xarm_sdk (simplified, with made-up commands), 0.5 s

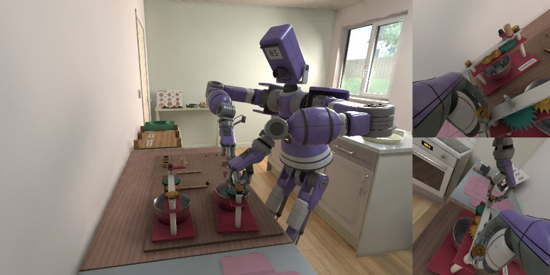R 445 87 181, -1 -1 -100, 44 90 -1, 18, tips 14 30 124, 24 63 126, 5 63 125, -10 41 58. L 532 301 180, -1 0 -100, -97 25 1, 18, tips 16 -30 124, 24 -63 125, 6 -64 125, -10 -41 58. Base. Camera 913 870 542, -40 -88 -28, -91 41 0
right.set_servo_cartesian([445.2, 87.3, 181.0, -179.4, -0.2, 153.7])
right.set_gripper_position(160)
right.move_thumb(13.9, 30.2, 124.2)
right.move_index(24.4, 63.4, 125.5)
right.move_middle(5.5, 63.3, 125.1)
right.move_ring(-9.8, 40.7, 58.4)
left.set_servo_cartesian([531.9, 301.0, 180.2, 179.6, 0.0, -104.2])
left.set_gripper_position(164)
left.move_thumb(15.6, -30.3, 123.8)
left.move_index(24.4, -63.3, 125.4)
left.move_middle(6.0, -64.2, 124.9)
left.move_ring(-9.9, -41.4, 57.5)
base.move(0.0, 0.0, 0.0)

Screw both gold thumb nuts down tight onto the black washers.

right.set_servo_cartesian([444.0, 88.5, 181.0, -179.9, -0.5, 103.5])
right.set_gripper_position(31)
right.move_thumb(16.7, 44.7, 120.1)
right.move_index(22.3, 54.2, 122.5)
right.move_middle(6.2, 54.7, 122.2)
right.move_ring(-9.8, 41.4, 57.1)
left.set_servo_cartesian([532.1, 301.5, 181.2, 179.9, -0.3, -154.1])
left.set_gripper_position(35)
left.move_thumb(16.7, -43.7, 119.9)
left.move_index(22.9, -55.6, 123.2)
left.move_middle(6.0, -58.2, 122.8)
left.move_ring(-9.9, -42.4, 55.5)
base.move(-0.1, -0.1, 0.0)
